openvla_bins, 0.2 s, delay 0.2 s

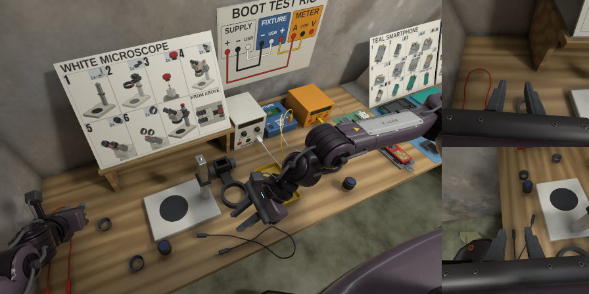R 45 187 623, -63 66 41, -35 -71 61, 29. L -408 172 685, -19 -12 97, 96 -22 16, 29. Base. Camera 762, -1 -64 -77

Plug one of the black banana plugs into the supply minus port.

126 145 147 128 128 128 68 110 139 143 128 118 118 56 128 128 128
